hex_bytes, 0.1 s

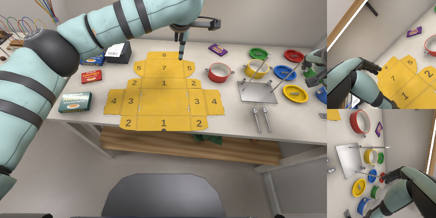R 443 300 297, 61 78 -11, 0 13 99, 81, tips 13 -10 103, 18 89 104, 3 90 105. L 54 301 432, 0 100 0, 0 0 -100, 81, tips 13 10 103, 18 -89 104, 3 -89 105. Base. Head 0 52. Camera 550, 0 85 53, 100 0 0

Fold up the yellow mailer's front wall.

9458D578878E72D75F000800800800800800800800800800800800800800800800000800800800800800800800800800800800800800800
